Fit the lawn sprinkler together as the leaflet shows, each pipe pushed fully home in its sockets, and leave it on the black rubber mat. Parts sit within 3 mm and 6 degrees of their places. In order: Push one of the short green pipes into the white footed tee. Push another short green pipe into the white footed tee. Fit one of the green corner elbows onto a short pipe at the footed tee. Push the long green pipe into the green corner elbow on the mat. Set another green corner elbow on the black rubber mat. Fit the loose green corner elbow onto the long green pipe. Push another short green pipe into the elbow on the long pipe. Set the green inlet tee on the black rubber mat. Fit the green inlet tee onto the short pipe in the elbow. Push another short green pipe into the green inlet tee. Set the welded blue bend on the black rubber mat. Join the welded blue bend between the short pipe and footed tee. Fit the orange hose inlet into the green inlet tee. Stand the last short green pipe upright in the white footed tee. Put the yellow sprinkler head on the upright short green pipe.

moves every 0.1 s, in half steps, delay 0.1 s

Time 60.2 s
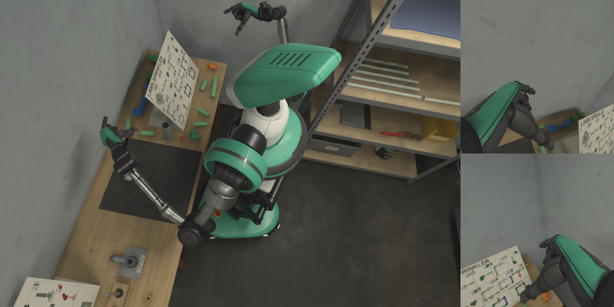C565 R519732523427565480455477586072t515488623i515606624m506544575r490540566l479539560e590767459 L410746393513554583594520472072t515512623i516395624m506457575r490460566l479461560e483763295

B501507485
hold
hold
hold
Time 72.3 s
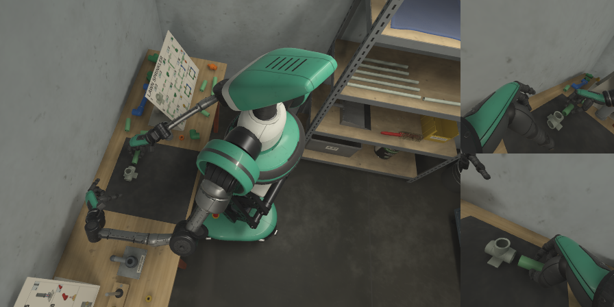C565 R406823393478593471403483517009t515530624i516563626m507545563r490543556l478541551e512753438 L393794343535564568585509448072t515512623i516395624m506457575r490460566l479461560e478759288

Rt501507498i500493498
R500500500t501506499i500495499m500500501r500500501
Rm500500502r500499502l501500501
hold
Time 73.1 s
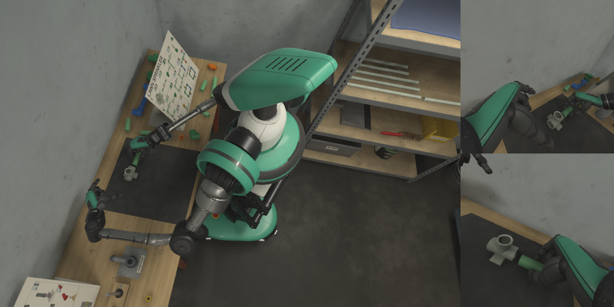C565 R407825392478593471403483518010t516530624i515564626m507544565r490542558l478541553e512753436 L393794343535564568585509448072t515512623i516395624m506457575r490460566l479461560e478759288

R494496494497500500500
R489494492496498501500
R490494487
R496498490
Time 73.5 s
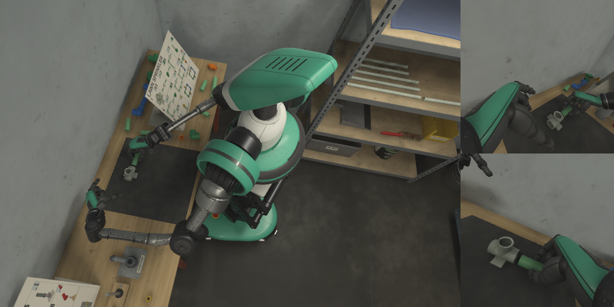C565 R405825391478593469403483517010t516530624i515564626m507544565r490542558l478540553e511753435 L393794343535564568585509448072t515512623i516395624m506457575r490460566l479461560e478759288

R499500490
R499500493
R499500490
R499498490
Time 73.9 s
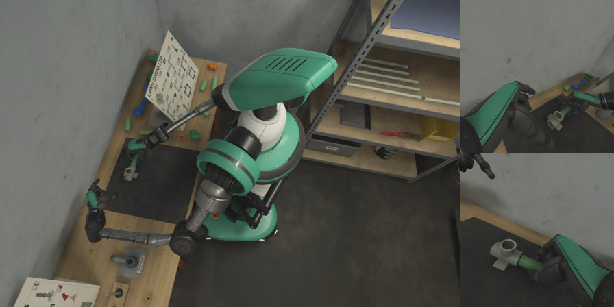C565 R405825389478593469403482517010t516530624i515564626m507544565r490542558l478540553e510752433 L393794343535564568585509448072t515512623i516395624m506457575r490460566l479461560e478759288

hold
hold
R500500500
hold
hold
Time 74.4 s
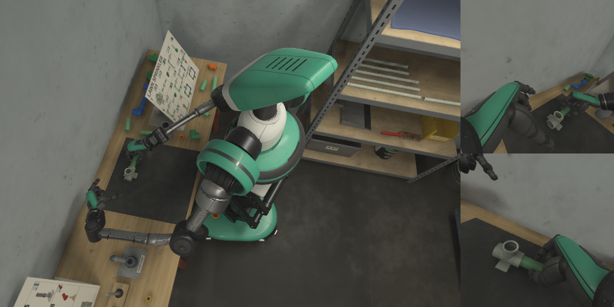C565 R404824388478593469403482517010t516530624i515564626m507544565r490542558l478540553e510752431 L393794343535564568585509448072t515512623i516395624m506457575r490460566l479461560e478759288

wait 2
R500500494499500499500
R500500489497500500500t499506498r500500501l501500501
R499498487
R497500489
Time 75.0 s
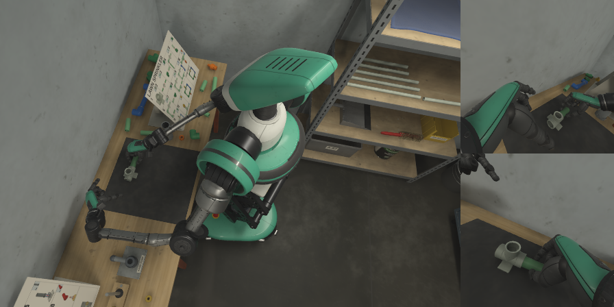C565 R404825386478592468403483517010t515530624i515564626m507544565r490542558l478540553e510752430 L393794343535564568585509448072t515512623i516395624m506457575r490460566l479461560e478759288

hold
R500500497
hold
hold
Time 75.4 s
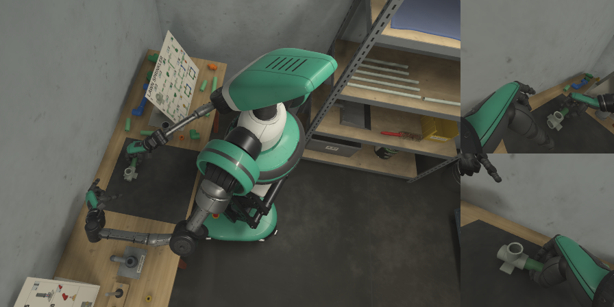C565 R404825385478592468403483517010t514529624i515564626m507544565r490542559l479540553e510752429 L393794343535564568585509448072t515512623i516395624m506457575r490460566l479461560e478759288

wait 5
Rt501503499i501497499
Rt499500500i500499500
Rt500499500i500501500
Rt500498500i500502500
Rt500498500i500502500
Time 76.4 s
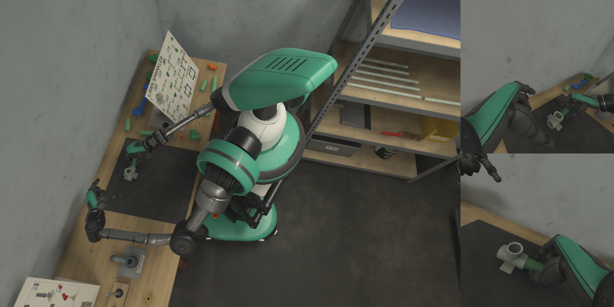C565 R404825385478592468403483517012t514528624i515565626m507545566r490542559l479540553e510752429 L393794343535564568585509448072t515512623i516395624m506457575r490460566l479461560e478759288

Rt500496500i500504500m500500501r500500501l500500501
Rt501495500i500505500m500500502r500500502l500499502
Rl501498503
Rm500499506r500500502l501498503
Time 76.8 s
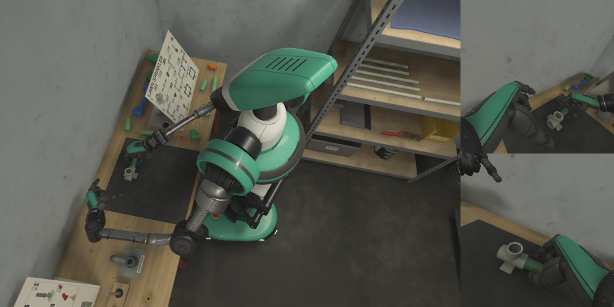C565 R404825385478592468403483517018t514524624i515569626m507545567r490542560l478540555e510752429 L393794343535564568585509448072t515512623i516395624m506457575r490460566l479461560e478759288

Rm500500505r500500502
R501492504t500497500i500503500m500500505r500500502l500500502 L500496508t500495501i499510501
R507480513r500500502 L500494523t500489501i499516501
R514462525r500500502 L499490544500498500500t500488501i500515501
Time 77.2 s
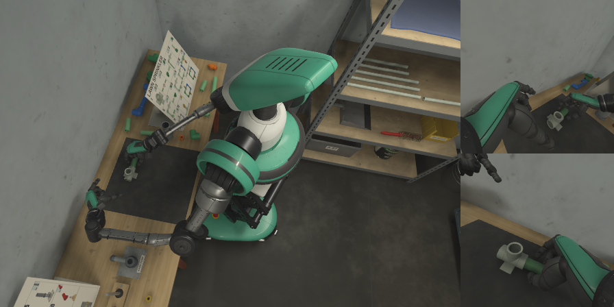C565 R404824385478592468403483517022t515522624i515572626m507544572r490542563l479538558e510752429 L393794343535564568585509448068t515511623i515398625m506457575r490460566l479461560e478759288

R524448535l500501501 L500486565499494501500t500487500i500513500
R540434548r500499501e533494600 L502480586497490503500t500488500i500513500
R559422559r500499501 L502476606496484504500t500487500i500511500
R572418566r500499501 L502480617494476506500t500488500i500505500
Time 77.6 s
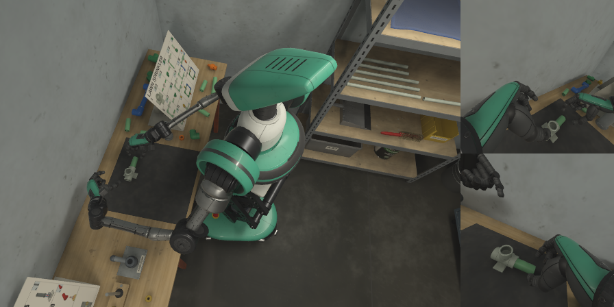C565 R409814392477592469403482517024t515520624i515574626m507544574r490541565l478539559e515752445 L393792356532565569587509451042t515494624i515418625m506457575r490460566l479461560e479761290

R581420566r500499501 L503490619493472507500t500497500i500504500
R585428568e569470600 L503500616493472507500t501485498i502517497m500500497r500500498l500500498e504526538
R591436571 L502512615494470508500t500499500i500501500m500500499r501500500l500500499e506536559
R595456575 L500528613493470507500t500497500i500501500e514544582
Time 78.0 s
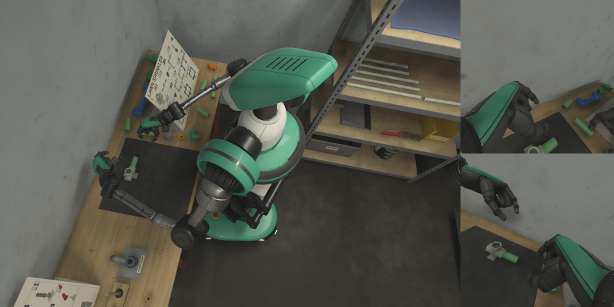C565 R425797406477592469403482518025t515520624i515574626m507544574r490540566l478539559e528749468 L392789381517569570594511467024t515482624i516429625m506457574r490460566l479461560e479765295

R599478579 L502540609493470507500t499503501i499492501m500500502r500500501l500500501
R602506579 L502550606492470506500
R601530578 L502560603492470506500e533532623
R592546572 L502566598492472506500e519516606
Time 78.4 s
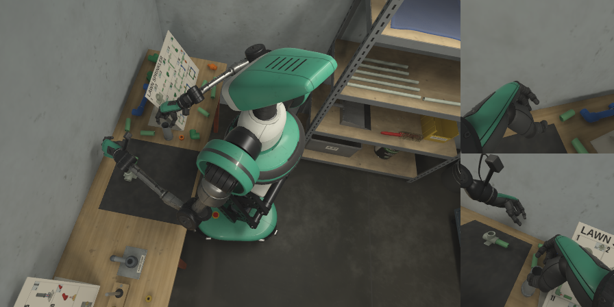C565 R446792423477592469403482517025t515520624i515574626m507544574r490540566l478539559e549743484 L392797404499573568598514486025t515481625i515426625m506457574r490460566l478461560e483774315

R584554564 L502568589492478503500e502502583
R571550554 L500564574493484501500e490494564
R557542545500500497500 L500560554496490501500e486490548
R544532532 L499552533497494503500e487492530
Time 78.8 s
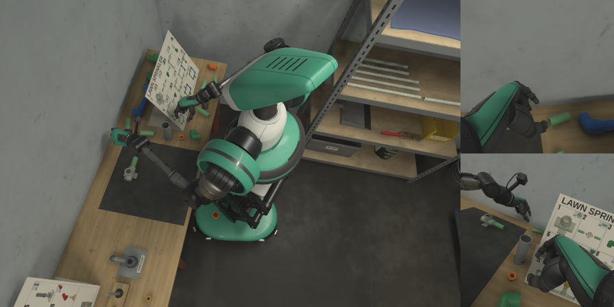C565 R463802437477592468403482517025t515520624i515574626m507544574r490540566l478539559e569738488 L391810423487576564599517501025t515481625i515425625m506457575r490460566l478461560e484775333

R531522523 L500540514e489494514
R518512513 L499524501e493498504
R506504506 L500510497e497498500
R501502501
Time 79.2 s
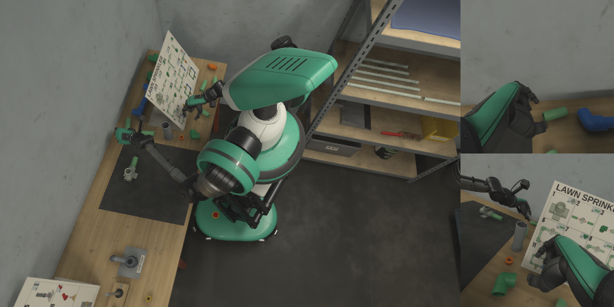C565 R470806442478592468403483517025t515520624i515574626m507544574r490540566l478539559e575736489 L391818427484576562598518503025t515481625i515425625m506457575r490460566l478461560e482773337

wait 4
L500500500
hold
hold
hold
L497512517501500499500
